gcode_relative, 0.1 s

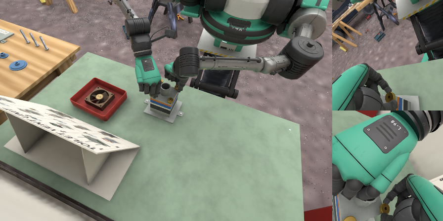R 461 -233 933, 1 0 -100, 77 63 1, 6, tips 10 31 124, 16 60 126, 7 44 66, -10 41 59, -21 40 53. L 396 -156 933, 1 -1 -100, 91 42 0, 6, tips 17 -32 124, 16 -62 125, 7 -44 68, -10 -40 61, -21 -40 55. Camera 877 -85 1421, -59 -13 -80, -30 95 7

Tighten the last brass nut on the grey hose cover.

T1 G91 G1 X-0.1 Y0.0 Z0.0 A0.0 B0.0 C0.0 S0.0
T1 M100 (middle) 0.0 0.0 -1.4
T1 M100 (little) -0.1 0.3 -1.0
T2 G91 G1 X0.3 Y-0.1 Z0.2 A0.3 B-0.1 C-0.2 S0.0
